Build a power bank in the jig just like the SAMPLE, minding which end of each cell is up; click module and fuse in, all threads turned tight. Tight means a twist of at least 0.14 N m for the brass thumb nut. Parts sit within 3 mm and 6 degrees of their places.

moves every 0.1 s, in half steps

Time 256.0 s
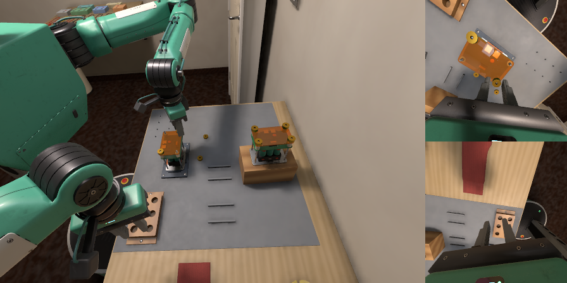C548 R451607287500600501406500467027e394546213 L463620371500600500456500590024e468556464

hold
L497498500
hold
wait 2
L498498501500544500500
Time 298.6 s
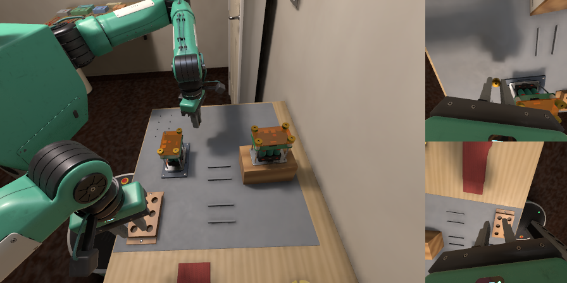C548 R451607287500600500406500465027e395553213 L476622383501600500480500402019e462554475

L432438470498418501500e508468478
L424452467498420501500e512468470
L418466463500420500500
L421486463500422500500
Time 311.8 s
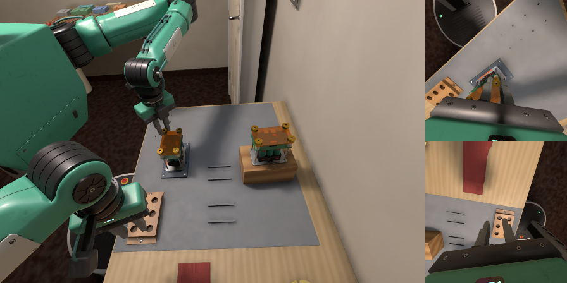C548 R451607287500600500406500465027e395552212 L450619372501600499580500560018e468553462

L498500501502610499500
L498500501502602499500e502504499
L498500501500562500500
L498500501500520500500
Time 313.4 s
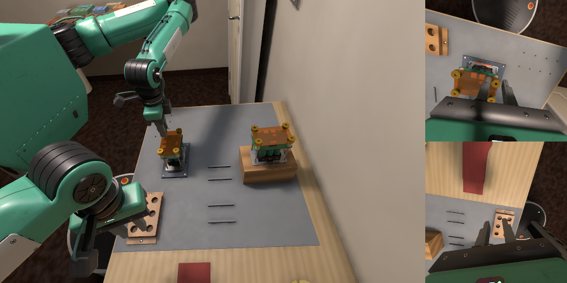C548 R451607287500600500406500465027e395553213 L450620372501600500482500598027e469552462

L498498501499390498500
L498500501499392498500e500498500
L498500501498392501500
L498498501498390501500e499496498
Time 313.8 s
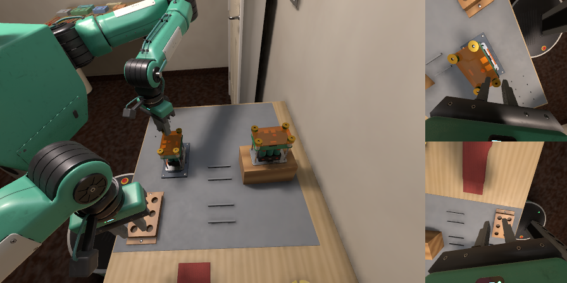C548 R451607287500600500406500465027e395553213 L450620372501600500415501553027e468552462

L498498501500390500500
L497498500500392500500
L497500500500392500500e502498499
L498500501500390500500
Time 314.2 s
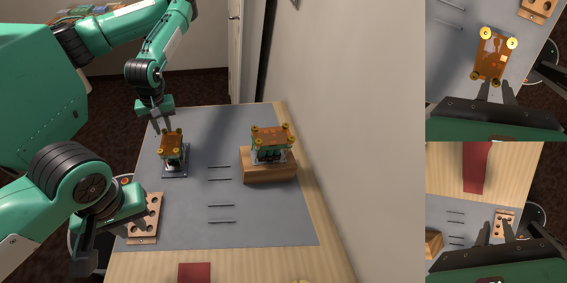C548 R451607287500600500406500465027e395553213 L450620372501600500404501473027e469551462

L498498501499390498500
L498498501497392500500e498496504
L498498501498392501500
L498498501500392500500
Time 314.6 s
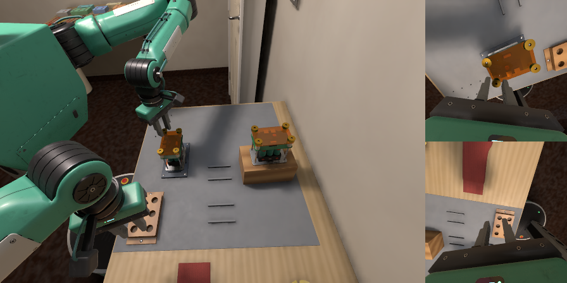C548 R451607287500600500406500465027e395552213 L450620372501600500455500411027e468550462

L497498500500390500500e501498494
L497498500497390500500
L498498501499392498500
L498500501500392500500e501494502
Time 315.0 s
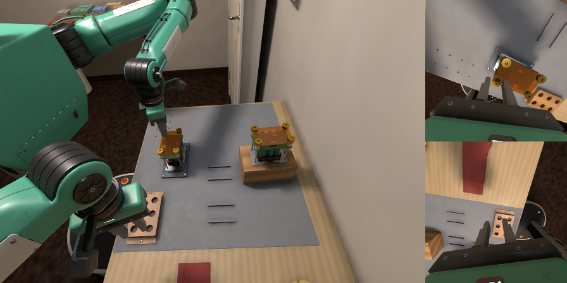C548 R451607287500600500406500465027e395553213 L450620372501600500536499407027e468550462

L498500501498390501500
L498498501500398500500
L498498501500438500500
L497498500499478498500
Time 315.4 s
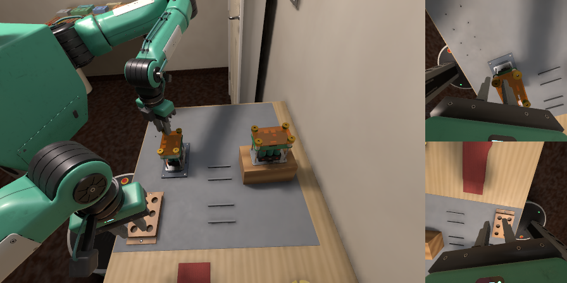C548 R451607287500600500406500465027e395553213 L450620372501600500587499450027e468550462

hold
L498500501500502500473
hold
L498498501500500500500
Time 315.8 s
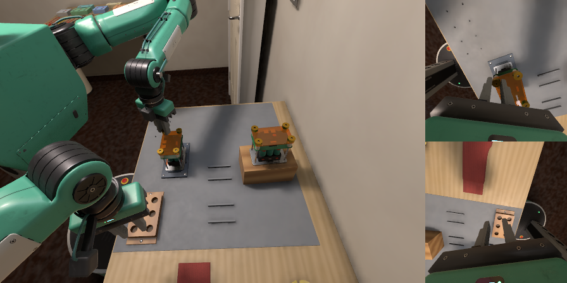C548 R451607287500600500406500465027e395553213 L450620372501600500587499452019e468550462

hold
L498498501
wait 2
L498498501500546500500e500498500
L498498501500592500500
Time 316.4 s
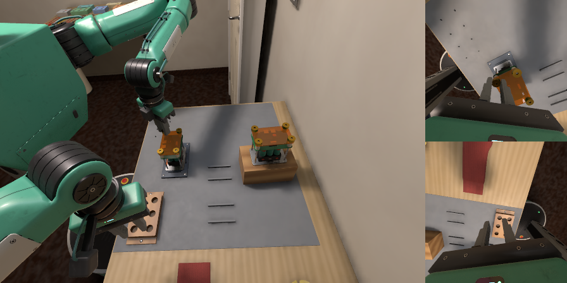C548 R451607287500600500406500465027e395553213 L450620372501600500573499432019e468549462

L498498501500608500500
L498498501502608499500e501502502
L498498501502610499500
L498498501502610499500
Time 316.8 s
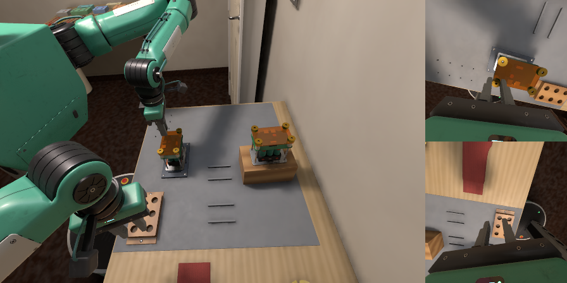C548 R451607287500600500406500465027e395553213 L450620372501600500499500400019e468550462

L498498501500608500500e499500498
L498498501501608502500
L498498501502610499500
L498498501502610499500e502502496
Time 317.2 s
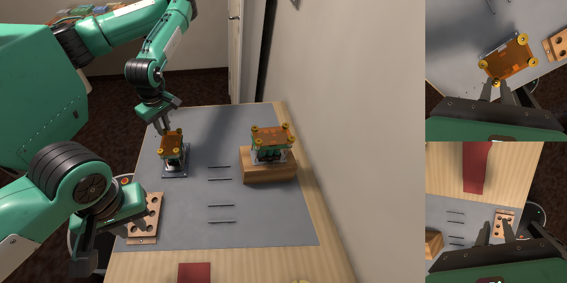C548 R451607287500600500406500465027e395553213 L450620372501600499426500433019e468551462

L498498501502608499500
L498498501502608499500
L497498500502610499500e503504500
L497498500502610499500
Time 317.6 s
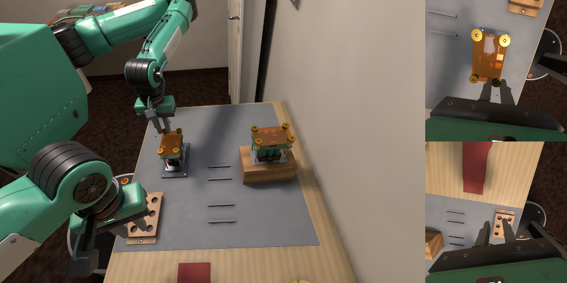C548 R451607287500600500406500465027e395553213 L450620372501600500400501510019e468552462

L498498501502610499500e501500494
L498498501500608500500
L498498501500608500500
L498498501500610500500e500500500
